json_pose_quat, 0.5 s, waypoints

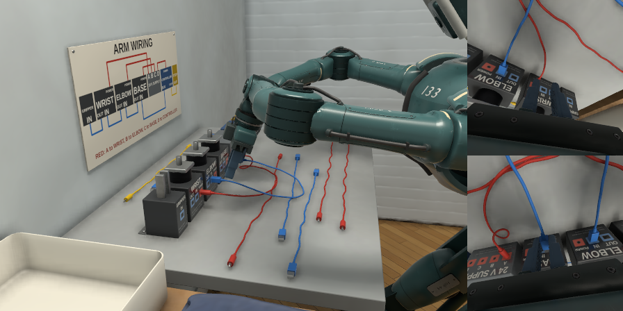R 564 -159 78, 34 1 -94, -1 100 0, 14. L 541 23 108, 34 10 -93, -30 95 -1, 21. Base. Camera 263 921 483, 27 -90 -34, -96 -27 -3
{"right": {"position": [0.564, -0.159, 0.078], "rotation": [0.171, -0.005, 0.985, 0.002], "gripper": 0.014}, "left": {"position": [0.541, 0.023, 0.108], "rotation": [0.179, -0.149, 0.972, 0.025], "gripper": 0.021}, "base": [0.000, 0.000, 0.000]}

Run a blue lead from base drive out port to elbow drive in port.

{"right": {"position": [0.573, -0.145, 0.054], "rotation": [0.173, -0.005, 0.985, 0.003], "gripper": 0.000}, "left": {"position": [0.535, 0.042, 0.111], "rotation": [0.176, -0.235, 0.955, 0.043]}}
